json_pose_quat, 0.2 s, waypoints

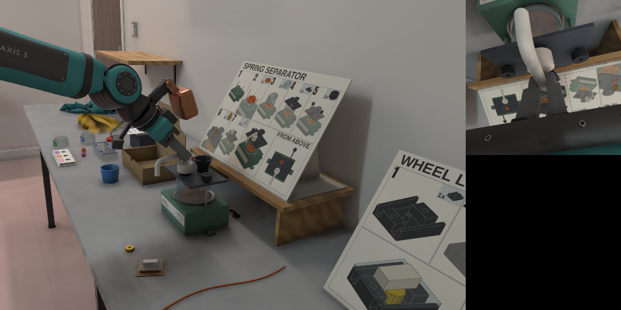R 684 133 179, 69 3 -72, -5 100 0, 11. Camera 371 -646 463, 47 82 -32, 88 -48 5
{"arm": {"position": [0.684, 0.133, 0.179], "rotation": [0.372, -0.024, 0.928, 0.009], "gripper": 0.011}}

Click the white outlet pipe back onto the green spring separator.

{"arm": {"position": [0.685, 0.133, 0.175], "gripper": 0.000}}
